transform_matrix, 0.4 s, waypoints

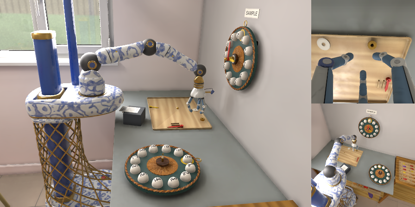R 685 19 64, 3 0 -100, -48 -88 -1, 54, tips 0 -35 146, 30 17 146, -30 17 146. Base. Camera 258 -1304 660, 11 92 -38, 99 -11 3
matrix: 0.876 -0.482 0.027 0.685 -0.482 -0.876 0.002 0.019 0.022 -0.014 -1.000 0.064; gripper: 0.054; thumb: 0.000 -0.035 0.146; index: 0.030 0.017 0.146; middle: -0.030 0.017 0.146
base: 0.000 0.000 0.000

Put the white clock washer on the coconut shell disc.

matrix: 0.872 -0.489 0.036 0.706 -0.490 -0.872 0.009 0.057 0.027 -0.026 -0.999 0.058; thumb: 0.000 -0.036 0.147; index: 0.031 0.017 0.146
